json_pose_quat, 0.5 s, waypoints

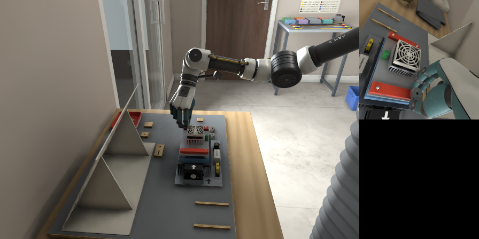R 543 -418 953, 0 0 -100, 59 81 0, 18, tips 14 29 125, 24 62 126, 6 62 125, -10 40 66, -22 39 60. Base. Camera 728 378 1466, -17 -84 -52, -98 21 -2
{"arm": {"position": [0.543, -0.418, 0.953], "rotation": [0.000, 0.308, 0.951, 0.001], "gripper": 0.018, "thumb": [0.014, 0.029, 0.125], "index": [0.024, 0.062, 0.126], "middle": [0.006, 0.062, 0.125], "ring": [-0.010, 0.040, 0.066], "little": [-0.022, 0.039, 0.060]}, "base": [0.000, 0.000, 0.000]}

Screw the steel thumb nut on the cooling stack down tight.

{"arm": {"position": [0.543, -0.417, 0.953], "rotation": [-0.002, 0.585, 0.811, -0.001], "gripper": 0.002, "thumb": [0.016, 0.042, 0.121], "index": [0.023, 0.056, 0.124], "middle": [0.006, 0.057, 0.123], "ring": [-0.010, 0.040, 0.062], "little": [-0.020, 0.039, 0.056]}}
